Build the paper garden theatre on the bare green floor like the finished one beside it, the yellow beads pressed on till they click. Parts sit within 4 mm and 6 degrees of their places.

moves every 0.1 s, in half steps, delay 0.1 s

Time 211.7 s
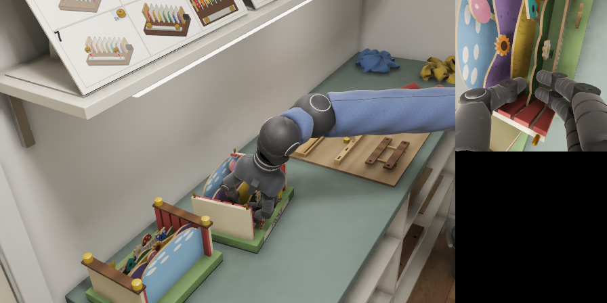C531 R494673476470589536586541469015t500480677i515518678m485518678e637622482

R533460512497502500500t500499499i500502500m500502500
R548462534495504497500t500501499
R558462556493504495500
R568462571493504495500
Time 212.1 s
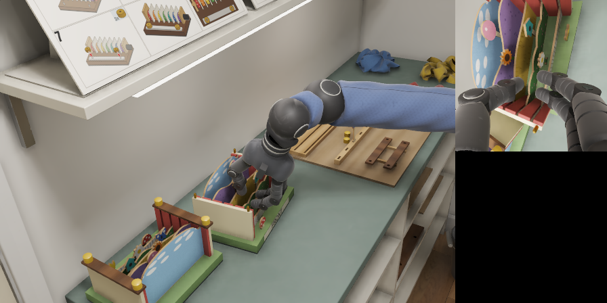C531 R500665480471590534585540467019t500477677i515519678m485519678e643627478

R572462580492506493500e539532459
R576464585492506493500e531528455
R575468586492506493500
R572476593494506492500
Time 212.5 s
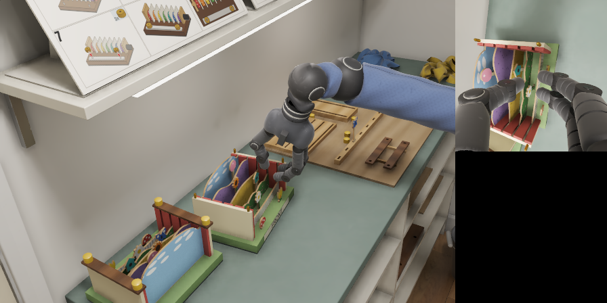C531 R517657498475593528586534461019t500478677i515519678m485519678e652635464

R571484594494506492500
R572492596492506493500
R571498594491504492500
R572500596492504491500
